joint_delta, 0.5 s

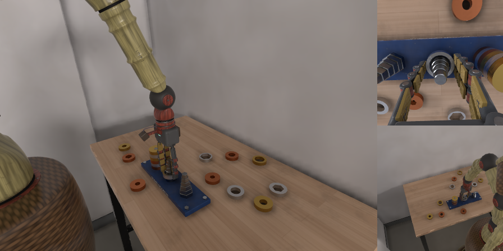R joints 19 15 40 102 1 23 -3, 472 -152 60, 0 1 -100, 31 95 1, 56. Torso joints 324. Base. Camera 3 -643 533, 70 58 -41, 62 -79 -6

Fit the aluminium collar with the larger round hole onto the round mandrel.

R500504502497500497500484
